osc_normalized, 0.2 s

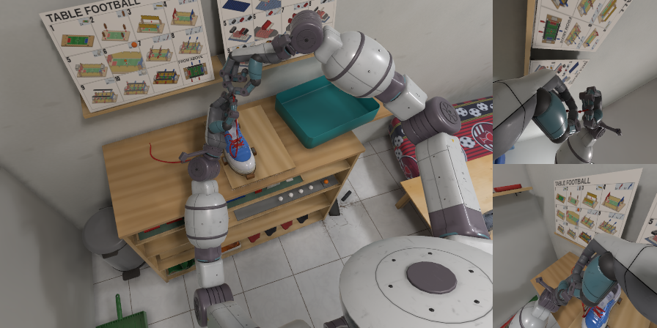R 790 68 1200, -30 54 -79, 87 50 0, 0, tips 25 49 134, 28 65 136, 9 56 79. L 787 60 1167, -24 -58 78, -96 25 -12, 0, tips 24 -49 133, 28 -64 136, 9 -56 79. Base. Camera 176 271 1826, 51 -20 -84, -37 -93 0

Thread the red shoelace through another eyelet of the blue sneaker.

[0.000, 0.000, 0.000, 0.000, 0.000, 0.000, 1.00, 0.000, 0.000, 0.000, 0.000, 0.000, 0.000, 0.000, 0.000, 0.000, 0.000, 0.000, 0.000, 0.000, 0.000, 0.000, 1.00, 0.000, 0.000, 0.000, 0.000, 0.000, 0.000, 0.000, 0.000, 0.000, 0.000, 0.000, 0.000]
